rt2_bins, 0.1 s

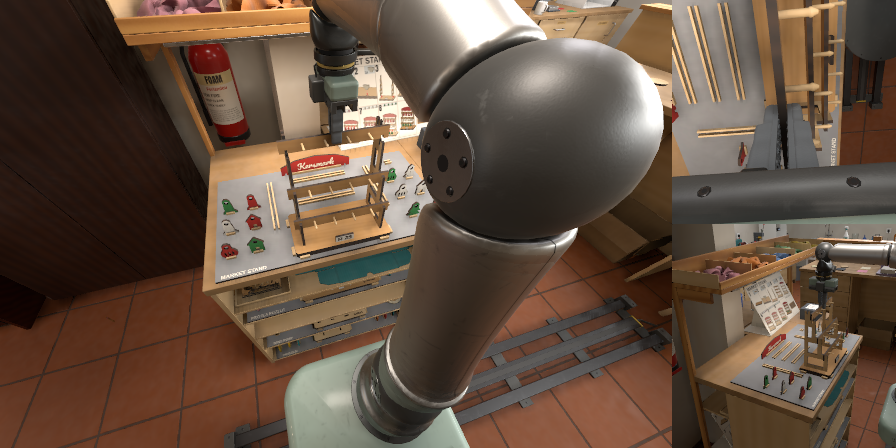R 457 0 278, 0 0 -100, -100 0 0, 5. Base. Camera 7 129 551, 62 -18 -76, -28 -96 0

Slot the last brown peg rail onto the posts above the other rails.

0 128 128 126 128 128 128 255 128 128 128
